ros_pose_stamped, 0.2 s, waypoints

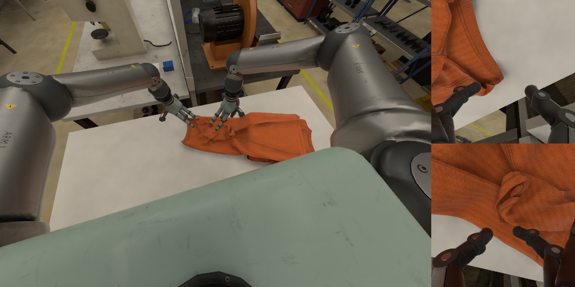R 548 -224 102, 1 0 -100, -36 93 0, 27, tips 0 -23 145, 23 98 133, 0 21 146, -23 102 130. L 639 26 96, 11 -18 -98, 74 67 -4, 61, tips 0 40 145, 23 -103 129, 0 -39 147, -23 -103 129. Base. Camera 117 -19 739, 42 -13 -90, -29 -96 0
right_pose: {position: {x: 0.5483, y: -0.2239, z: 0.1018}, orientation: {x: -0.183, y: 0.983, z: -0.001, w: 0.003}}
right_gripper: {position: 0.0268}
right_thumb: {thumb_x: 0.0000, thumb_y: -0.0234, thumb_z: 0.1445}
right_index: {index_x: 0.0230, index_y: 0.0985, index_z: 0.1328}
right_middle: {middle_x: 0.0000, middle_y: 0.0211, middle_z: 0.1465}
right_ring: {ring_x: -0.0230, ring_y: 0.1018, ring_z: 0.1299}
left_pose: {position: {x: 0.6392, y: 0.0263, z: 0.0957}, orientation: {x: 0.400, y: 0.910, z: -0.062, w: 0.087}}
left_gripper: {position: 0.0613}
left_thumb: {thumb_x: 0.0000, thumb_y: 0.0402, thumb_z: 0.1450}
left_index: {index_x: 0.0230, index_y: -0.1029, index_z: 0.1288}
left_middle: {middle_x: 0.0000, middle_y: -0.0388, middle_z: 0.1466}
left_ring: {ring_x: -0.0230, ring_y: -0.1025, ring_z: 0.1293}
base: {forward: 0.0000, left: 0.0000, turn_left: 0.000}

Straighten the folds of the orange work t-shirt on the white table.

right_pose: {position: {x: 0.5427, y: -0.2226, z: 0.0976}, orientation: {x: -0.108, y: 0.994, z: 0.000, w: 0.002}}
right_gripper: {position: 0.0277}
right_thumb: {thumb_x: 0.0000, thumb_y: -0.0235, thumb_z: 0.1447}
right_index: {index_x: 0.0230, index_y: 0.1028, index_z: 0.1286}
right_middle: {middle_x: 0.0000, middle_y: 0.0218, middle_z: 0.1465}
right_ring: {ring_x: -0.0230, ring_y: 0.1030, ring_z: 0.1296}
left_pose: {position: {x: 0.6394, y: 0.0267, z: 0.0956}, orientation: {x: 0.403, y: 0.908, z: -0.065, w: 0.090}}
left_gripper: {position: 0.0617}
left_thumb: {thumb_x: 0.0000, thumb_y: 0.0410, thumb_z: 0.1450}
left_index: {index_x: 0.0230, index_y: -0.1031, index_z: 0.1285}
left_ring: {ring_x: -0.0230, ring_y: -0.1025, ring_z: 0.1294}
base: {forward: 0.0002, left: 0.0005, turn_left: 0.000}
